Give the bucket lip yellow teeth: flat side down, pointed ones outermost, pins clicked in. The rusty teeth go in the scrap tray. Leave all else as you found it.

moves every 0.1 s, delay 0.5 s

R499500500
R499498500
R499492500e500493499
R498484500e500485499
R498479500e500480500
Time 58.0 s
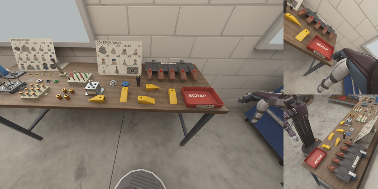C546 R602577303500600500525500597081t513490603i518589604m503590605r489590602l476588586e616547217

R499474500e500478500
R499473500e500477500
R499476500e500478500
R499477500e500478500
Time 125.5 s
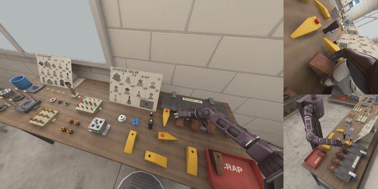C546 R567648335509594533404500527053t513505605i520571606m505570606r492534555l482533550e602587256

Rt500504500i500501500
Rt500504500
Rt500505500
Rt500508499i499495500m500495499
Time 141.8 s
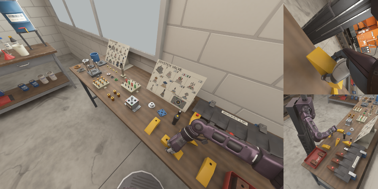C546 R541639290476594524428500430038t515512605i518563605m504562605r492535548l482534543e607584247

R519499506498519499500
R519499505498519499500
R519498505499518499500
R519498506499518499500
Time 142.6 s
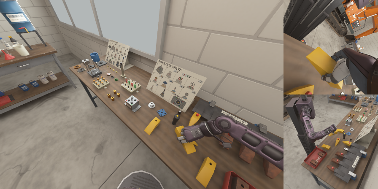C546 R556630295492596527404499472038t514512605i518563605m504562606r492536547l482535543e613576236

R518497505498518500500e503490491
R519497506498518500500e502492493
R519498506498519500500
R519497507498519500500i499477493
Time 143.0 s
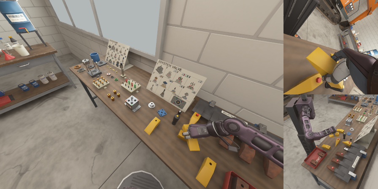C546 R565630298500597525400500499038t512512605i518563605m504562606r492536547l482535543e614573231

R518497506498518500500
R519497506499519501500
R519497506499519501500
R519497506498518501500
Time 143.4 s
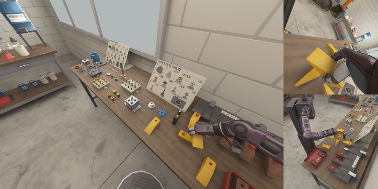C546 R575631301507598520405500530038t511512605i519563605m504562606r492536547l482535543e615569227

R519499506498518501500t505544482i498478493m500477490
R518504506499518500500
R516518505499516500500
R512530504499513501500
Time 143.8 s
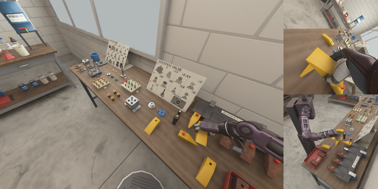C546 R584631304510598515417500556038t510512605i520563605m505563606r492536547l482535543e615568225

R506532502500508500500
R501527500t507544482m497476489
R498514499
hold
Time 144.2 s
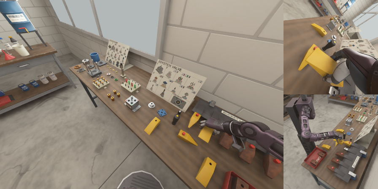C546 R592633307512599509433501574038t510512605i520562605m507563606r492536547l482535543e615568225

R498495499500500500500
hold
Rm501478490
R498496499
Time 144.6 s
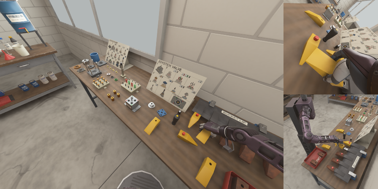C546 R596648308512599507443501582038t511512605i520563605m505563606r492536547l482535543e613575228

hold
hold
R497495499
hold
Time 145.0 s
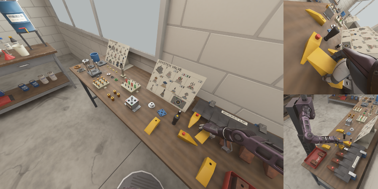C546 R596648308512599507443501582038t513512605i519563605m504562605r492536547l482535543e614575228

hold
hold
R501495502501501498500
R503494506502501497500
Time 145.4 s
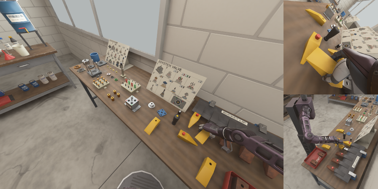C546 R596648308512599507443501582038t513512605i520563605m506562605r492536547l482535543e614575228

R504494508502501498500
R503495507
R502495504
R501496501
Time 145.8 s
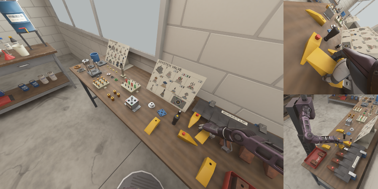C546 R597648308513599507444501583038t513512605i520563605m506562605r492536547l482535543e614575228

R501499498500499499500
R502502495501498498500
R502503493504495495500
R502502493506491492500
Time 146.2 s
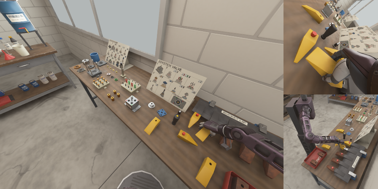C546 R599647311514599509444501583038t513512605i520563605m506562605r492536547l482535543e613575229

R502500495507490492500
R502499497507491493500
R502499499506492495500
R502498501505494496500
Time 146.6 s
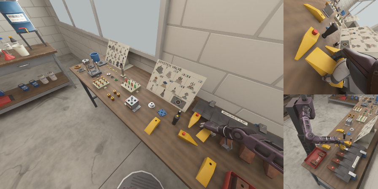C546 R600649311516598510442501582038t512512605i520563605m506563605r492536547l482535543e613576229

R501497501
hold
R498496499500500499500
hold
